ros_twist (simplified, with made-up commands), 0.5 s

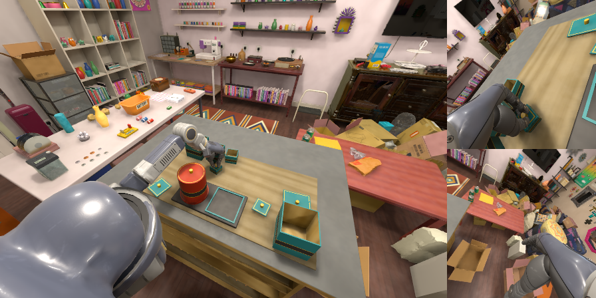R 559 -403 383, 0 0 -100, 97 -25 0, 96, tips 15 -12 123, 21 106 124, 4 106 125, -13 107 122, -28 104 102. L 516 386 50, -1 -1 -100, -94 34 0, 5, tips 15 -33 124, 23 -51 126, 6 -55 125, -10 -43 56, -22 -41 51. Base. Head 36 40. Camera 102 49 587, 62 45 -64, 58 -81 0

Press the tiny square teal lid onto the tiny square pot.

right_twist: {linear: {x: -0.001, y: -0.002, z: 0.000}, angular: {x: 0.00, y: 0.00, z: 0.00}}
right_gripper: {position: 0.096}
right_thumb: {thumb_x: 0.000, thumb_y: 0.000, thumb_z: 0.000}
right_index: {index_x: 0.000, index_y: 0.000, index_z: 0.000}
right_middle: {middle_x: 0.000, middle_y: 0.000, middle_z: 0.000}
right_ring: {ring_x: 0.000, ring_y: 0.000, ring_z: 0.000}
right_little: {little_x: 0.000, little_y: 0.000, little_z: 0.000}
left_twist: {linear: {x: -0.001, y: 0.000, z: -0.010}, angular: {x: 0.00, y: 0.00, z: 0.00}}
left_gripper: {position: 0.000}
left_thumb: {thumb_x: -0.001, thumb_y: -0.003, thumb_z: -0.003}
left_index: {index_x: -0.001, index_y: 0.002, index_z: -0.002}
left_middle: {middle_x: 0.000, middle_y: 0.000, middle_z: 0.000}
left_ring: {ring_x: 0.000, ring_y: 0.000, ring_z: 0.000}
left_little: {little_x: 0.000, little_y: 0.000, little_z: 0.000}
cmd_vel: {linear: {x: 0.000, y: 0.000}, angular: {z: 0.000}}
head: {pan: 0.00, tilt: 0.00}
